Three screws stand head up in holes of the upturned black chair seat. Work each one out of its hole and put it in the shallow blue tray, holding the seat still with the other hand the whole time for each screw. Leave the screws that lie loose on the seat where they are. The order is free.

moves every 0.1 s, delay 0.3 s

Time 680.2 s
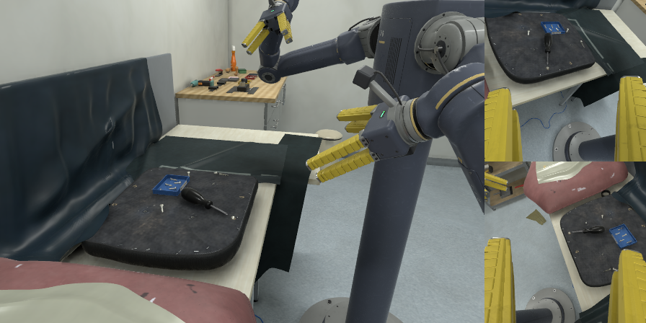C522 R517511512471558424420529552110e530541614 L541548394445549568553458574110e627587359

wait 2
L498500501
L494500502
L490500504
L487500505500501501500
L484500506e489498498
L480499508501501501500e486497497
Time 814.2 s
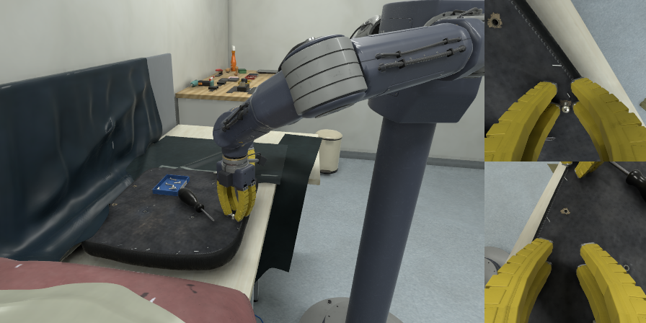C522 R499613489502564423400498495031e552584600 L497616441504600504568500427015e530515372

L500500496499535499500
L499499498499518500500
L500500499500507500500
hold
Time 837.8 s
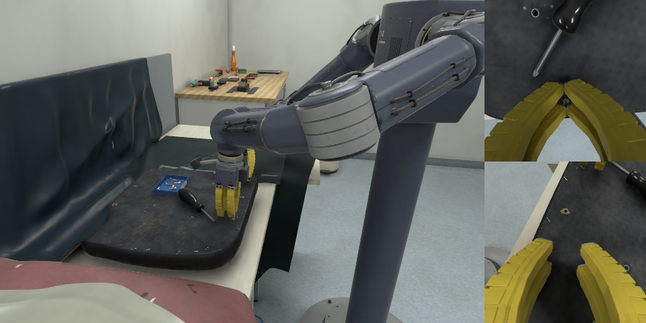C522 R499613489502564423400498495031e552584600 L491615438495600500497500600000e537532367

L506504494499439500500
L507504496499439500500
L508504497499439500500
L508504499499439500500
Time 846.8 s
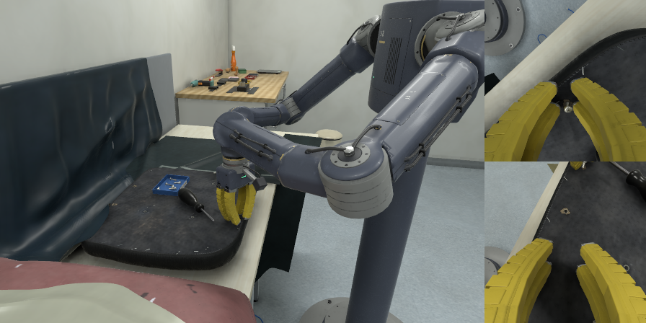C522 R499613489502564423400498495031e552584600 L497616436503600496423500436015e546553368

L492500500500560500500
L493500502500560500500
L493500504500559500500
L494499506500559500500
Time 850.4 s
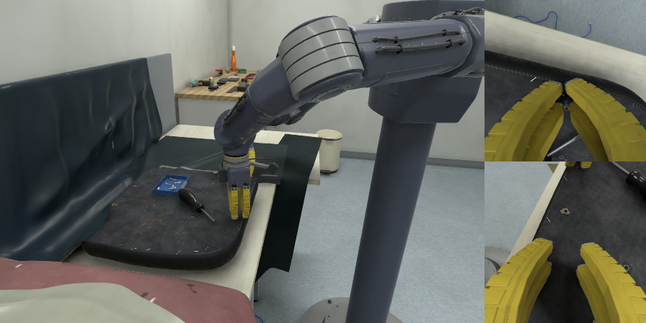C522 R499613489502564423400498495031e552584600 L498615440504600501538500407003e529511374

L492505502501439500500
L492506500501439500500
L492506498501439500500
L493506497500440500500
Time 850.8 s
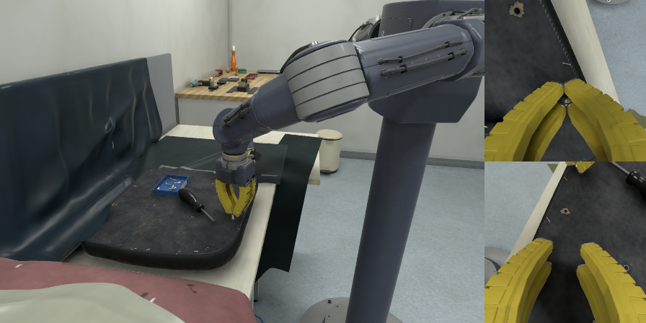C522 R499613489502564423400498495031e552584600 L496614442502600504596500471000e531518371

L494505495500443501500e506515496
L496505495500446501500e505512496
L497505494500446500500e506514496
L497505493500443500500
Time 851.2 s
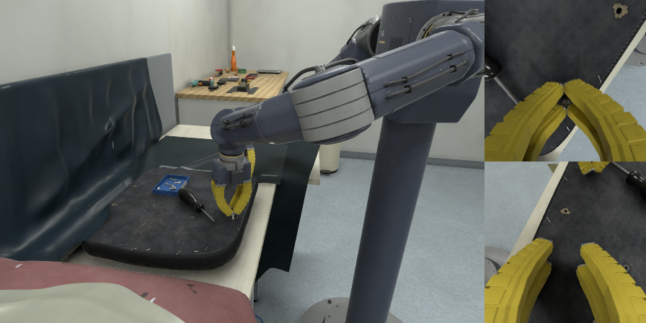C522 R499613489502564423400498495031e552584600 L492615442497600504584500554000e534525369

L499505492500440500500
L500505492500439501500
L502505492500439501500
L503505492500439500500
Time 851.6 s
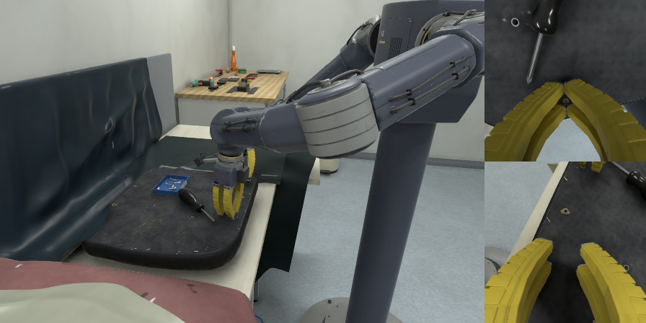C522 R499613489502564423400498495031e552584600 L491615439495600501517500599000e536531368

L505505493500439500500
L506505494499439500500
L507504495499439500500
L508504496499439500500
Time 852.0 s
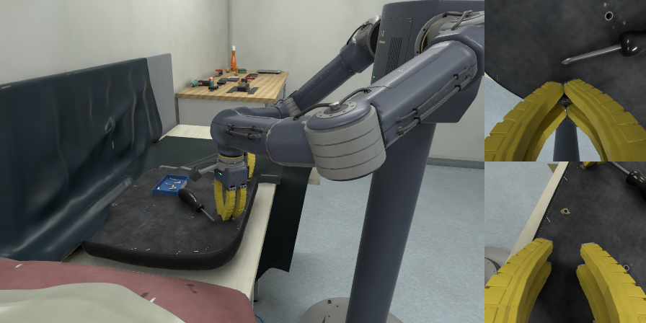C522 R499613489502564423400498495031e552584600 L492615436496600498443500582000e539537367

L508504497499439500500
L509504499500439499500
L508505501500441499500
L508505502499444499514
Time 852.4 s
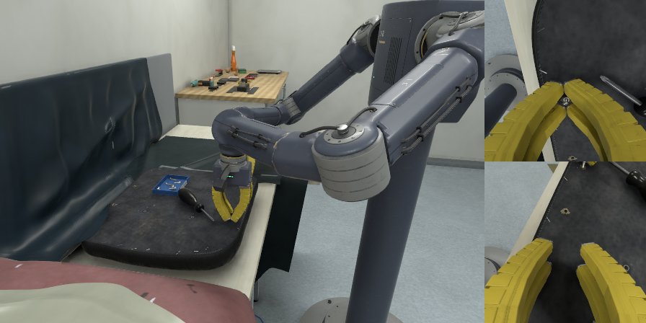C522 R499613489502564423400498495031e552584600 L495615435499600495400499496000e543547367

L507505502499457499500
L505504501499475499500
L503504500499489499500
L500502500500496500500
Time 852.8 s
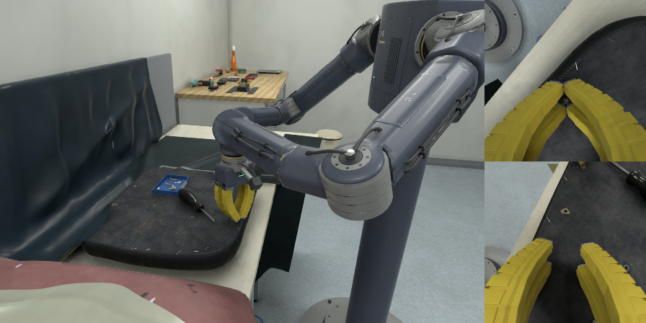C522 R499613489502564423400498495031e552584600 L497615436503600497428500431000e546554368

hold
hold
hold
hold
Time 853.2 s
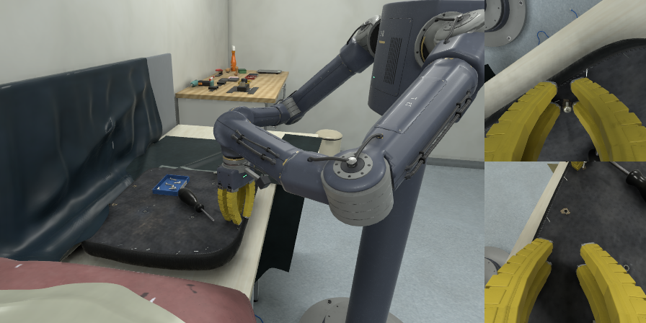C522 R499613489502564423400498495031e552584600 L498616436504600497439500421015e548557369

L497500498500522500500
L495500496500544500500
L494500496500555500500
L493500497500558500500
L492500499500559500500
L492500501500559500500
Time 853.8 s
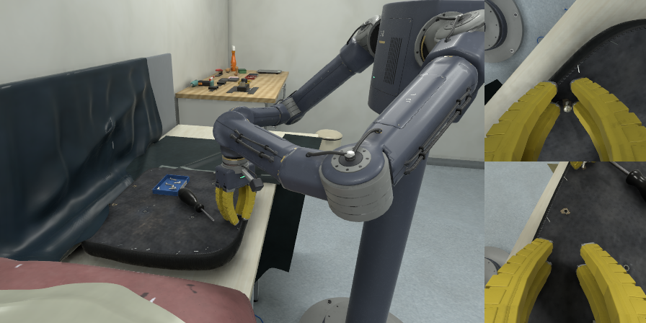C522 R499613489502564423400498495031e552584600 L497616435503600496417500444015e546554368

L492500502500560500500
L493500504500560500500
L495500505500560500500e491478500
L496500506500559499500
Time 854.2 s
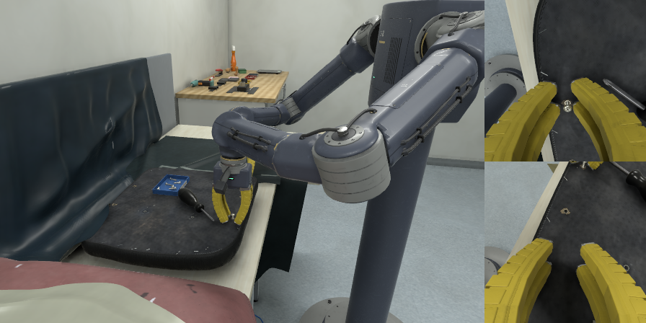C522 R499613489502564423400498495031e552584600 L494616435498600495404500528015e542544367

L497499507500559500500
L499500508500559500500
L501500508500560500500
L501500507501559499500
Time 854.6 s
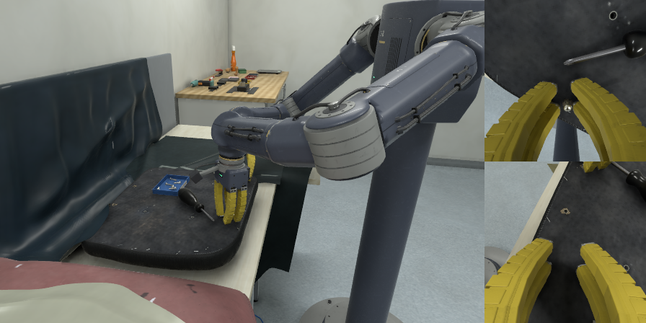C522 R499613489502564423400498495031e552584600 L491616437495600498472500596015e538534367

L503500506501559499500
L505500505500560500500
L506500504500560500500
L507499503500559500500
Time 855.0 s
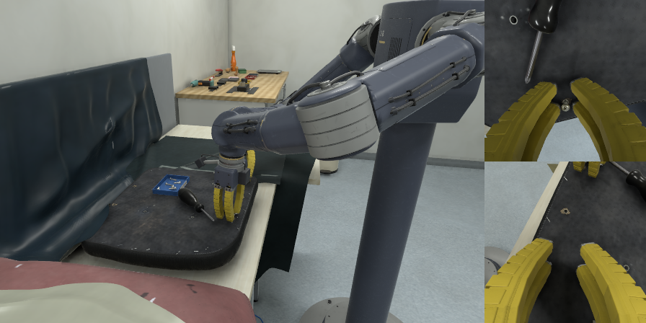C522 R499613489502564423400498495031e552584600 L492616440496600503557500582015e535527369

L507500501500559499500
L507500500500560499500
L506500498500560499500
L506500496500560500500
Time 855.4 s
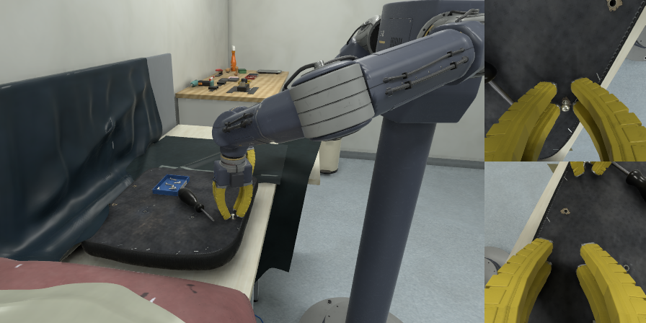C522 R499613489502564423400498495031e552584600 L495616442499600505600501507015e532520370

L505500495500560500500
L504500494500559499500
L502500493500556499500
L501500493500550500485
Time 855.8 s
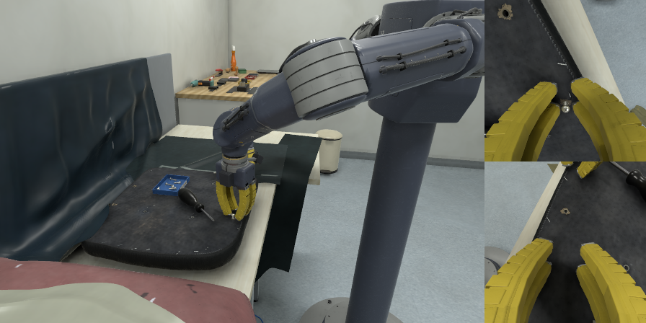C522 R499613489502564423400498495031e552584600 L497616441503600504576500435015e530514372

L501500496500535500500
L500500498499518500500
hold
L499500500500502500500
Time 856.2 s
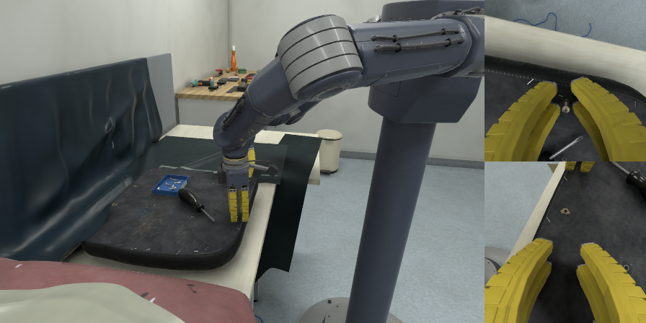C522 R499613489502564423400498495031e552584600 L499616438505600501503500400015e528508375

hold
hold
hold
hold
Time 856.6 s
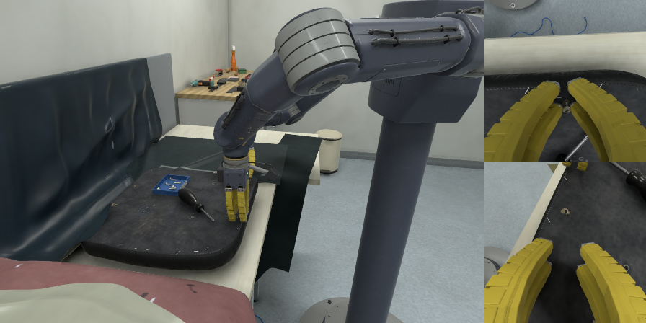C522 R499613489502564423400498495031e552584600 L499616438505600499487500401008e527506376

hold
hold
L499503503500478500500
L499503506500455500500e503511496
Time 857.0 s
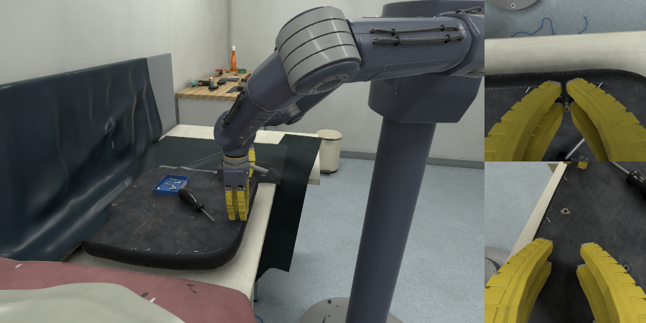C522 R499613489502564423400498495031e552584600 L499615438505600499486500401004e527506376

L498503507500444500500
L496503506501441499500
L495503505501440500500
L493504504501439500500
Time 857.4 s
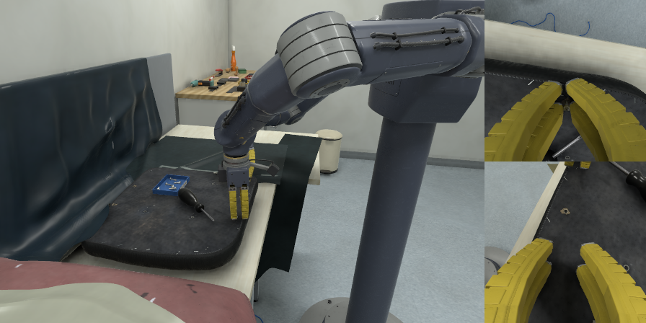C522 R499613489502564423400498495031e552584600 L499615439504600500518500402004e528508375

L493504502501439500500
L493504500501439500500
L493504498500439500500
L493504497500439500500
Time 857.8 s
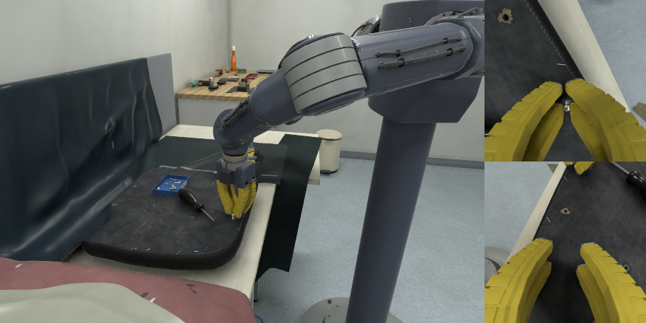C522 R499613489502564423400498495031e552584600 L497615442502600504587500451003e530515372

L494504495500439500500
L496504493501439500500
L497505492500439500500
L499507491500439500500
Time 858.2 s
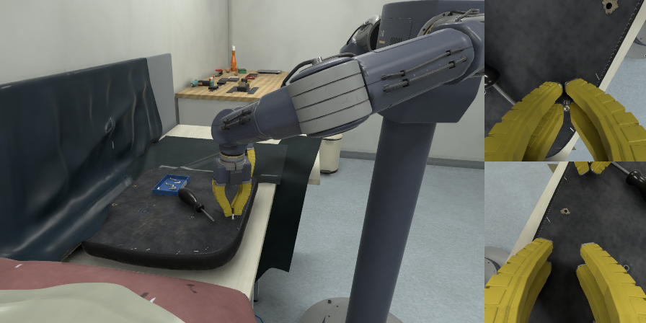C522 R499613489502564423400498495031e552584600 L493615442498600504593500537003e533522370

L500506491500439500500
L502506491500440500500
L504505492499440500500
L505505493499439500500e507517499
